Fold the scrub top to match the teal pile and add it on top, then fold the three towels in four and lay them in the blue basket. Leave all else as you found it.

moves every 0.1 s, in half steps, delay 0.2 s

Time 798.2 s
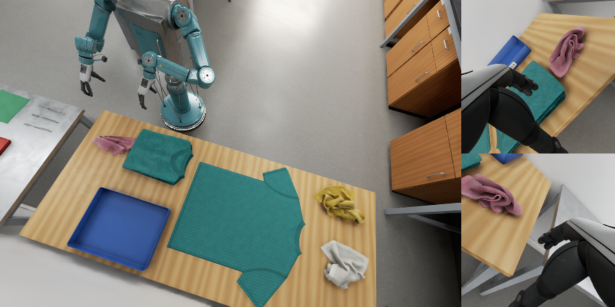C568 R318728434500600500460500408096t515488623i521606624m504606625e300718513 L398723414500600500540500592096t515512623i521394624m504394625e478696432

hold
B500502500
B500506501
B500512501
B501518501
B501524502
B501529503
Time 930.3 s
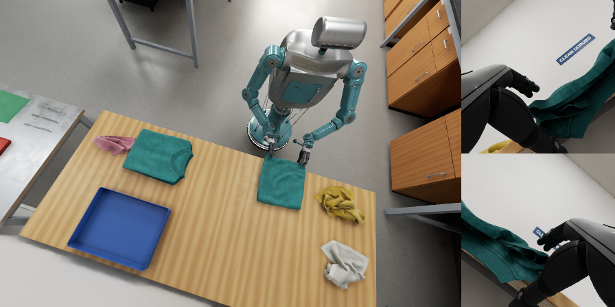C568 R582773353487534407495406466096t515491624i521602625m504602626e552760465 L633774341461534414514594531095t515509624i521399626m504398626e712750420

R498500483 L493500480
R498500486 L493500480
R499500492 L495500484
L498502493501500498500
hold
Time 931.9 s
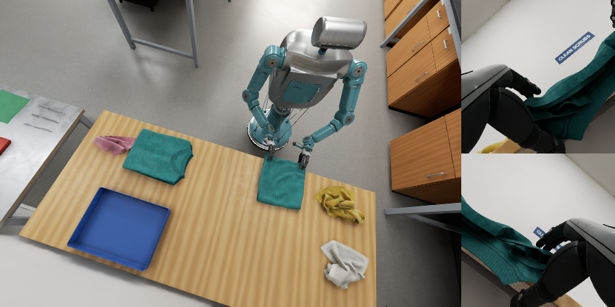C568 R582773349487534407495406466084t515497624i521595626m504597626e552760461 L631774335462535414514594532081t515501625i521405627m504404625e709749417

Rt500505500i500496500m500495500 Lt500497500m500505500
Rt500505500i500496500m500495500 Lt500497500m500505500
Rt500505500i500496500m500495500 Lt500497500m500505500
Rt500505500i500496500m500495500 Lm500505500
Rt500504500i500496500m500495500 Lt500497500m500505500
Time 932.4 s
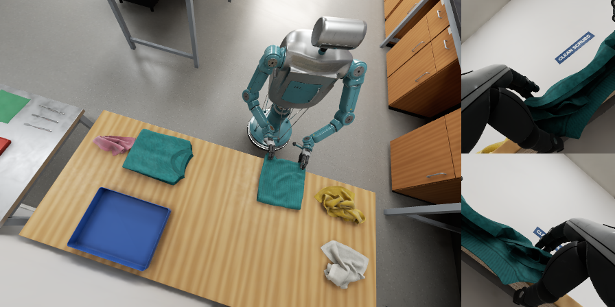C568 R582773349487534407495406466070t515504624i521589626m504589626e552760461 L631774335462535414514594532076t515497625i521398626m504412625e709749417

Rt500504500i500496500m500495500 Lm500505500
Rt500504500i500496500m500495500 Lt500497500m500505500
Rt500504500i501496500m500495500 Lt500497500m500505500
Rt500504500i501495500m500495500 Lm500505500
Rt500504500i500495500m500495500 Lt500497500m500505500
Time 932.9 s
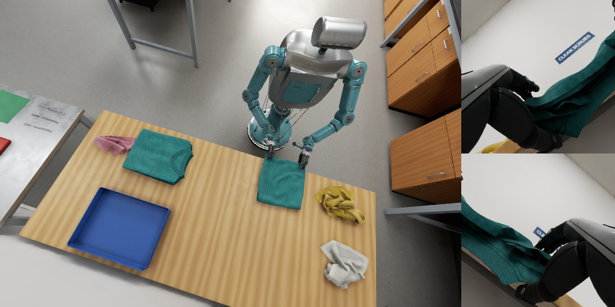C568 R582773349487534407495406466057t515511624i521583626m504582626e552760461 L631774335462535414514594532069t515493625i521398626m504419626e709749417

Rt500504500i500495500m500494500 Lm500505500
Rt500504500i500495500m500494500 Lt500497500m500506500
Rt500504500i500495500m500494500 Lt500497500m500506500
Rt500504500i500494500m500494500 Lm500506500
Rt500504500i500494500m500494500 Lt500497499m500506499
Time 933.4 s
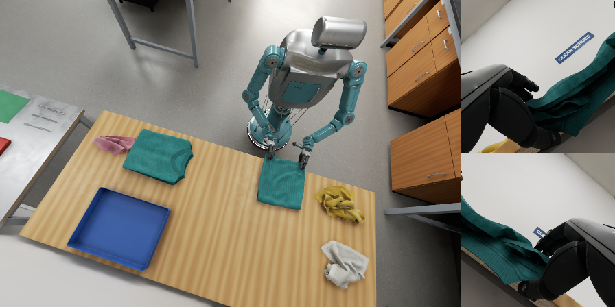C568 R582773349487534407495406466044t515516624i521576626m504574626e552760461 L631774335462535414514594532063t515490625i521398625m504426626e709749417

Rt500504500i500494500m500494500 Lm500507499
Rt500504500i500494500m500494499 Lt500497499m500507499
Rt500505500i500494500m500493499 Lt500496500
Rt500505500i500494500m500493499 Lm500502499
Rt500505500i500493500
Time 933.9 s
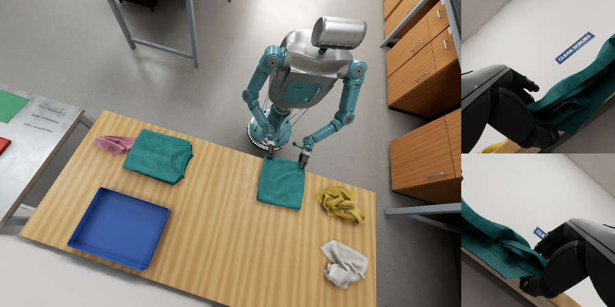C568 R582773349487534407495406466031t515522624i521568626m504567626e552760461 L631774335462535414514594531056t515486624i521398625m504432626e709749417

Rt500505500i500493499m500496499 L501502498500500500500t500497500
Rt500505500i500492499m500499499
Rt500505500i500492499 Lt499497500m500501499
Rt500505500i500496499
Rt500506500i499498499 Lt499498500
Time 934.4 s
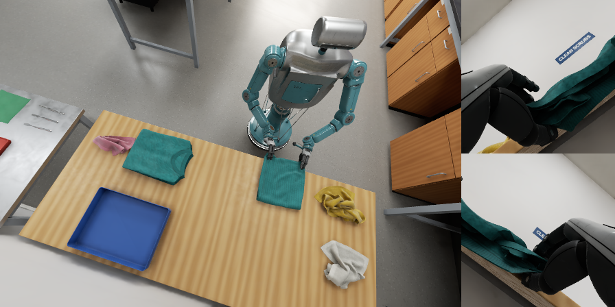C568 R582773349487534407495406467019t515528625i522562626m504564626e552760461 L631774335462534414514594531052t516482624i521398625m504431626e709749417

Rt500506500 Lt500498500m500501500
Rt500506500 Lt500498500
Rt499506500i500497499 Lt500498500
Rt499507499 Lt500498500
Rt499507499 Lt500498500
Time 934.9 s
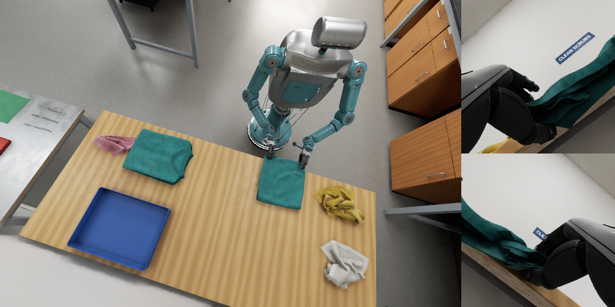C568 R582773349487534407495406467014t516534625i521562626m504564626e552760461 L631774335462534414514594531050t515479624i521398625m504430626e709749417

Rt500508499 Lt500498500
Lt500501500i500499500
Rt500507499 Lt500494499i500504501m500504499
Rt500507497i499492498m500497499 Lt501488497i500509502m500506498
Rt501513495i499488496m500494498 Lt501485497i500510503m500507498
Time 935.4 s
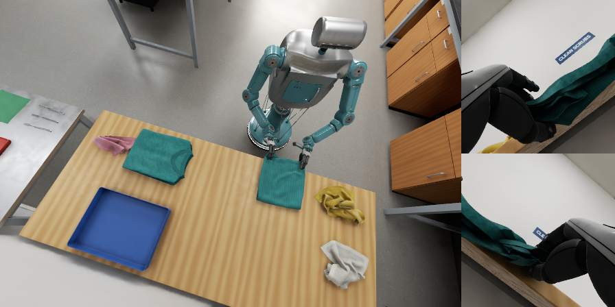C568 R582773349487534407495406467009t516540625i521563626m504565626e552760461 L631774335462534414514594531048t515477624i521398625m504430626e709749417

Rt501518492i499484495m500492497 Lt501488497i500508502m500508498
Li500506501
hold
L500502500t500497499m501507498
R500504500 Lt500497499i500501499m501508498
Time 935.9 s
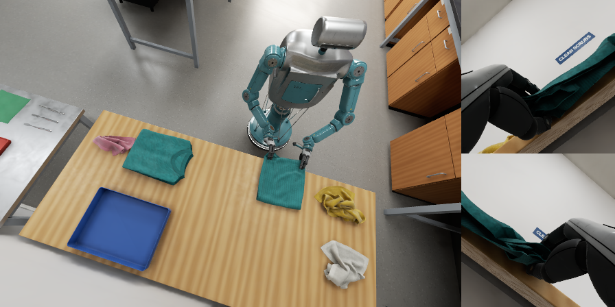C568 R582773349487533407495406467005t516544624i521564627m504564626e552760461 L631774335462534414514594531027t517464621i521410628m504433625e709749417

L500500500t500497499
R498504499 Li500501499
R498502499 Lt500496500i500501500m500508498
hold
L499500502t500496499i500502499m500508497
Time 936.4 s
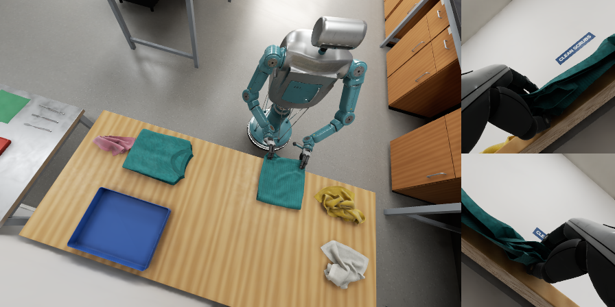C568 R582772349487533407495406467005t516544624i521564627m504564626e552760461 L631773335462534414514594531024t517462621i521413627m504435625e709749417

R500502500 Lt500495498i500502499m500509497
L500500500i500502499
Lt499495499m500509498
R499502502 Li500502500m501510497
R499500502 L500502500
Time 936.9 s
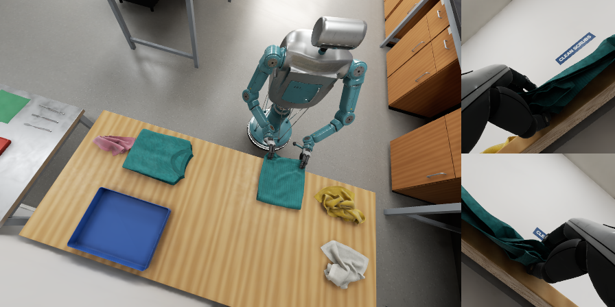C568 R582772349487534407495406467005t516544624i521563627m504564626e552760461 L631773335462534414514594531019t517460621i521415627m504436625e709749417

L500500500t500495499i500502500m501511497
Lt500494499i500502500
R500500500 Lt500494498
L500502500t500493498i500503499m500512496
R498500499
